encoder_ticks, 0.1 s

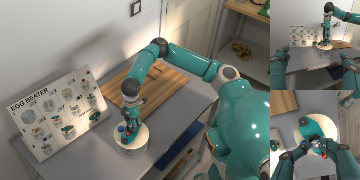R joints 110 60 -75 98 -76 92 123, 489 -147 165, 0 0 -100, -50 87 0, 16, tips 0 -17 145, 12 17 147, -12 17 146. L joints 24 41 18 117 -69 66 -135, 453 196 199, 36 -93 -7, -93 -37 0, 126, tips 0 75 145, 12 -74 147, -12 -74 147. Torso joints 449. Base. Camera 574 609 1170, -9 -69 -72, -99 14 0
3304,2734,1190,3166,1181,3099,3447,16,0,-17,145,12,17,147,-12,17,146,2325,2514,2250,3378,1260,2800,512,126,0,75,145,12,-74,147,-12,-74,147,449,0,0,2048

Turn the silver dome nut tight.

3317,2739,1167,3169,1191,3085,3757,2,0,-7,142,12,7,144,-12,9,143,2325,2513,2248,3377,1260,2801,511,126,0,75,145,12,-74,147,-12,-74,147,449,0,0,2048
